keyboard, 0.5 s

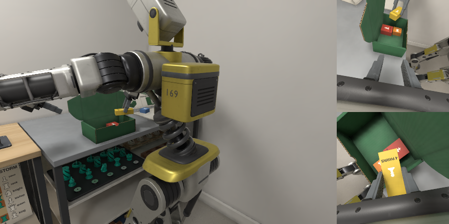R -233 299 1023, -34 93 -15, -39 0 92, 38. L -463 234 773, 56 57 60, 73 0 -68, 40. Base. Camera 1217, 1 29 96, 100 -3 0

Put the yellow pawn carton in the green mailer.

R> a64 s94 q22 x38
